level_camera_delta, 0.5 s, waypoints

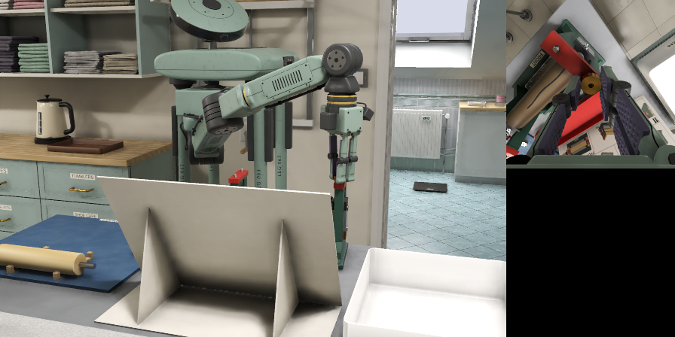R 189 285 1217, 0 100 0, 52 0 -85, 24. Base. Camera 1358, 0 22 98, 100 1 0

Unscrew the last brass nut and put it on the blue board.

R501498500500375500494 B500500500
